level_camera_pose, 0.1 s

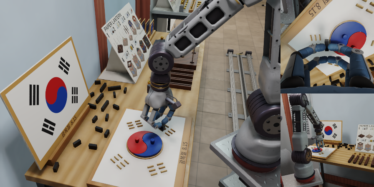R 63 597 689, 0 100 0, -76 0 -65, 4, tips 18 -11 131, 18 10 131, -18 7 130, -18 -6 130. Base. Camera 666, 0 57 82, 100 0 0
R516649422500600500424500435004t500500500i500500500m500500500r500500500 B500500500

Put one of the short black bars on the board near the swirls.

R521653425501600500425500433000t500503498i500493496m500497498r500503498
